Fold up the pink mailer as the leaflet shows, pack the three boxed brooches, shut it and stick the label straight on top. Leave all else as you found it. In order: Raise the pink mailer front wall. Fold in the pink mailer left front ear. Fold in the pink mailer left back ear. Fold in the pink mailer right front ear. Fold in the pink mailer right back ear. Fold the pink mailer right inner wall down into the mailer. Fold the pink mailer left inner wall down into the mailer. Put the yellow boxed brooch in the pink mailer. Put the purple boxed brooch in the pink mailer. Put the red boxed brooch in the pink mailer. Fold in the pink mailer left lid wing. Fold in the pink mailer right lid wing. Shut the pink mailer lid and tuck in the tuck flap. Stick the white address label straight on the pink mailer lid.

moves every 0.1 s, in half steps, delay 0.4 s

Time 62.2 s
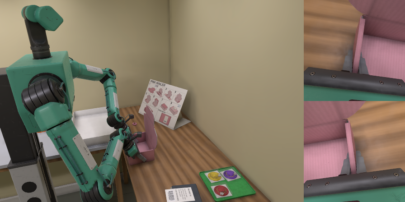C522 R480698518558580514525499403009e439658419 L466699571556581517527502404009e416607638

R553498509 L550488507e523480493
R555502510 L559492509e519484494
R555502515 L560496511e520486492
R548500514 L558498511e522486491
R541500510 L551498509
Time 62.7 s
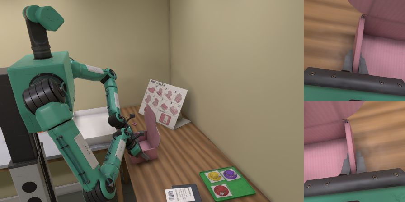C522 R486697520560579516527500404009e442657419 L470698573557579520529503404009e417606637

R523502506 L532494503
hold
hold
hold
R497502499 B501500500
